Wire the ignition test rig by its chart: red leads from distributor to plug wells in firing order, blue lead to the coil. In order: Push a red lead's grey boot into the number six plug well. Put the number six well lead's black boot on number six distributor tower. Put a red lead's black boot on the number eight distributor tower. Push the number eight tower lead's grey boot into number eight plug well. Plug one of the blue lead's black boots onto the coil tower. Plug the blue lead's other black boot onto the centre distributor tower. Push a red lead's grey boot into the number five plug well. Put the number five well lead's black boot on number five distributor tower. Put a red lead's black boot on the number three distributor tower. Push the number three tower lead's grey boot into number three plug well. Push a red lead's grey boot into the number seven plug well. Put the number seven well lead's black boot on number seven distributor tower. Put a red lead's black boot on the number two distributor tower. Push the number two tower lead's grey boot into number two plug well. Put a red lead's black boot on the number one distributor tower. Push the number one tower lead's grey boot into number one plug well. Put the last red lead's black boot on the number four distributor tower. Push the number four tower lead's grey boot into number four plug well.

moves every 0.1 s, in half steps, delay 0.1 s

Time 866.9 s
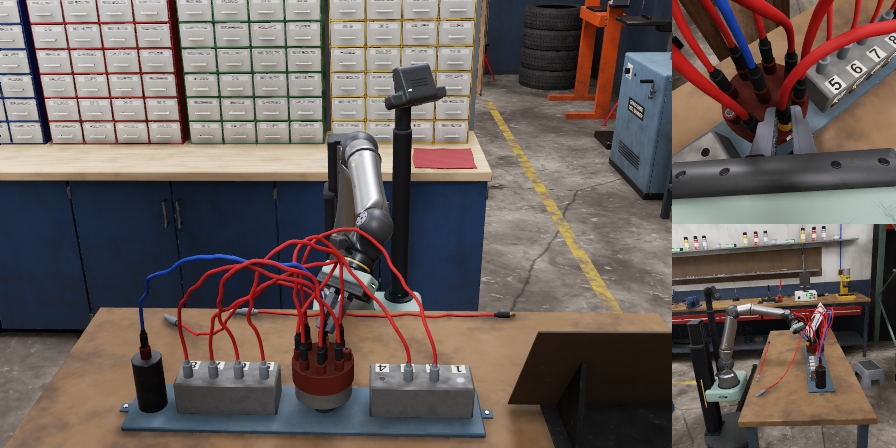C524 R490687548455568442420498560014e512636672

hold
hold
R502500503
R507496510
R513494523
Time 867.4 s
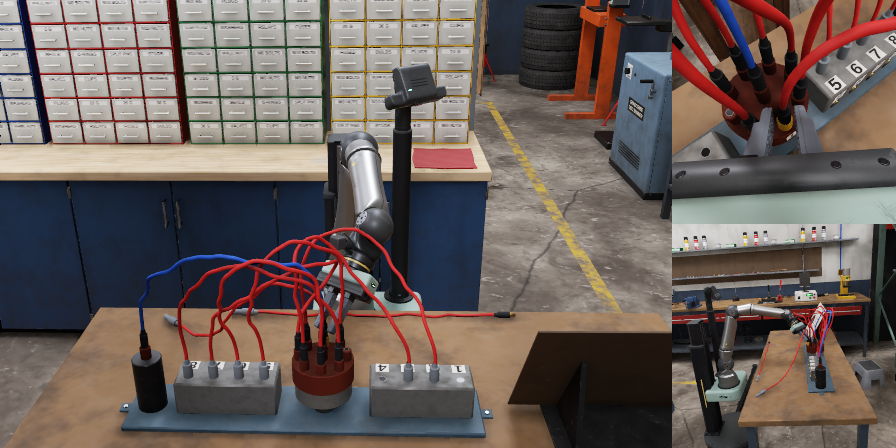C524 R490687549455568442420498560022e512636672

R515498543
R513504566
R508510586502500499500
R497516599505496497503
R480520606513488494500
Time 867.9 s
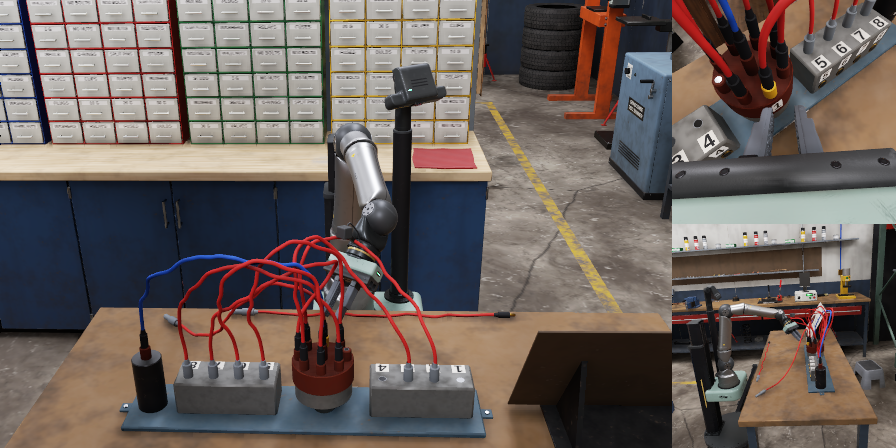C524 R493688563455568442420498560022e507633686

R461524603524480489500
R447524596533472485500
R437524589541464482500
R427522578548460482500e460508520
R418518565552458484500
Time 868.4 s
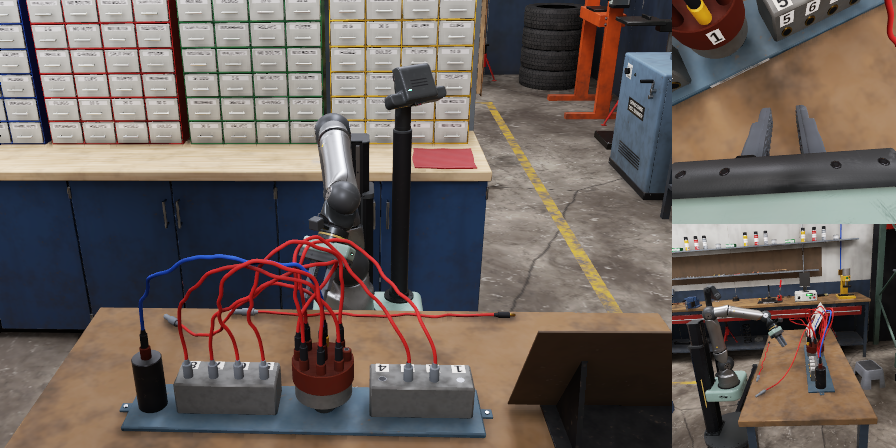C524 R482694590475584453409495541025e494634708

R408512553553456489500
R401508543552456491500
R396502532551458497500
R396500525550460500500
R394508521552460506500e551530330
